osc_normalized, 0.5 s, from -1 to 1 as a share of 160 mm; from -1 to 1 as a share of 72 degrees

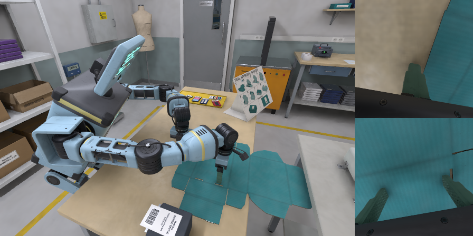R 700 -201 15, 1 0 -100, -33 -94 0, 100. L 517 -51 20, -1 -2 -100, 95 -31 0, 0. Base. Camera 540 -791 650, -5 86 -51, 100 4 -2

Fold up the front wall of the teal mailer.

[-0.001, -0.001, -0.045, 0.000, 0.000, 0.000, -0.82, 0.005, 0.002, -0.029, 0.000, 0.000, 0.000, 1.00, 0.000, 0.000, 0.000]
